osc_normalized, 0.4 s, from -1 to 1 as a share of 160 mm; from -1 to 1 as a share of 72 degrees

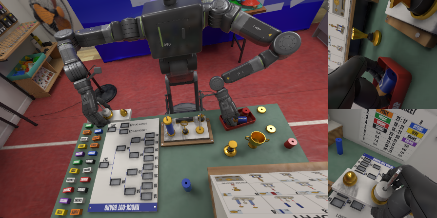R 449 -325 1114, 0 30 -95, 100 0 0, 50, tips 15 14 125, 21 79 125, 4 79 125, -12 79 122, -28 78 109. L 390 261 887, 6 53 -84, -99 12 0, 32, tips 15 -23 124, 24 -71 126, 7 -68 125, -10 -43 56, -22 -42 51. Base. Camera 828 28 1641, -59 -15 -80, -1 98 -18

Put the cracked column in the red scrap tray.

[-0.002, -0.001, 0.001, 0.000, 0.000, 0.000, 0.27, 0.000, 0.000, 0.000, 0.000, 0.000, 0.000, 0.000, 0.000, 0.000, 0.000, 0.000, 0.000, 0.000, 0.000, 0.000, 0.000, 0.000, 0.000, 0.000, 0.000, 0.000, -0.01, -0.006, 0.030, -0.002, 0.000, -0.016, 0.000, -0.007, -0.045, -0.002, 0.001, 0.015, 0.033, 0.004, 0.014, 0.049, 0.000, 0.000, 0.000]
